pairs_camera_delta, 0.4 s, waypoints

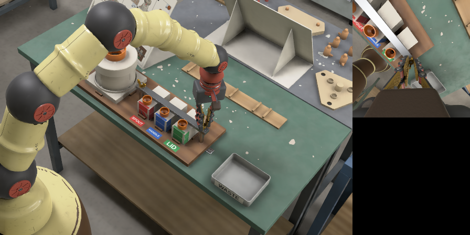R 91 15 1619, -6 65 75, 97 -14 19, 14. Camera 1316, 6 -66 -75

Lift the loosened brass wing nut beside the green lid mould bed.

position x=-2 y=+0 z=+0 rotation rx=+2.8 ry=-35.3 rz=-40.8 grip=-6
